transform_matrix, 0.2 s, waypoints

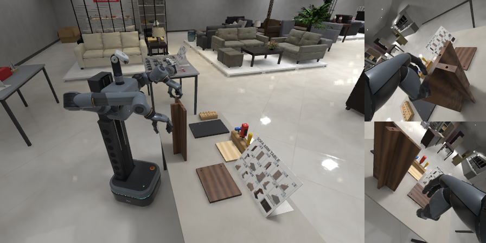R 494 -342 1158, 2 0 -100, 82 58 2, 45, tips 17 16 124, 26 78 124, 6 78 124, -15 78 121. L 486 -3 1196, 12 -1 -99, -99 4 -12, 7, tips 17 -30 107, 25 -63 111, 6 -44 75, -13 -40 67. Base. Camera 831 -1157 1799, -21 80 -56, 97 25 -1
right matrix: -0.579 0.815 0.024 0.494 0.815 0.579 -0.001 -0.342 -0.015 0.018 -1.000 1.158; gripper: 0.045; thumb: 0.017 0.016 0.124; index: 0.026 0.078 0.124; middle: 0.006 0.078 0.124; ring: -0.015 0.078 0.121
left matrix: -0.042 -0.992 0.120 0.486 -0.999 0.041 -0.011 -0.003 0.006 -0.120 -0.993 1.196; gripper: 0.007; thumb: 0.017 -0.030 0.107; index: 0.025 -0.063 0.111; middle: 0.006 -0.044 0.075; ring: -0.013 -0.040 0.067
base: 0.000 0.000 0.000

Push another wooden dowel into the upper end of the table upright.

right matrix: -0.579 0.815 0.022 0.496 0.815 0.579 -0.001 -0.343 -0.014 0.017 -1.000 1.157; thumb: 0.017 0.015 0.124; index: 0.027 0.077 0.124
left matrix: -0.044 -0.994 0.099 0.488 -0.999 0.045 0.001 -0.002 -0.005 -0.099 -0.995 1.207; gripper: 0.010; thumb: 0.017 -0.029 0.107; index: 0.025 -0.068 0.115; middle: 0.006 -0.044 0.074; ring: -0.013 -0.040 0.066
